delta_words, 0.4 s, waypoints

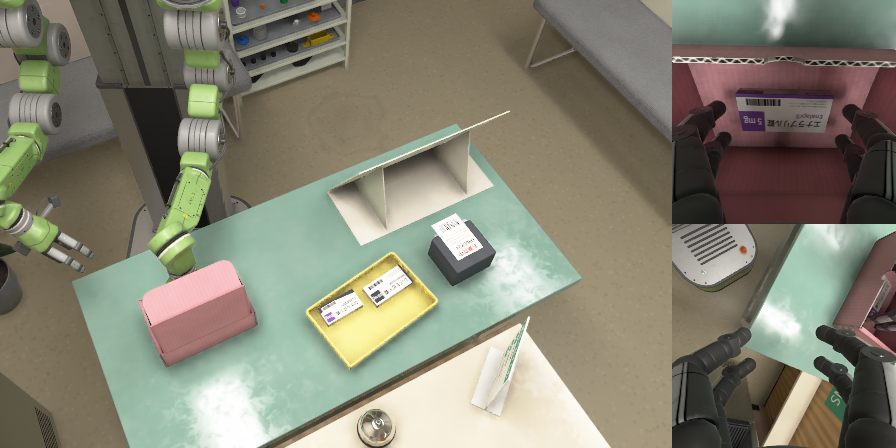R -568 1289 709, 41 91 0, 80 -36 -48, 64, tips 18 -40 147, 18 40 147, -18 41 147, -18 -40 146. L -285 1369 616, 7 99 -13, 89 0 46, 117, tips 18 67 147, 18 -67 147, -18 -67 147, -18 66 147. Base. Camera 2266, 2 85 53, 100 -3 0

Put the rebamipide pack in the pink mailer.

R right 0 open 1t500500500i500500500m500500500r500500501 L left 4 up 25 away 9 tipaway 1 tipleft 1 close 6t500495500i500505500m500505500r500495500 B500500500
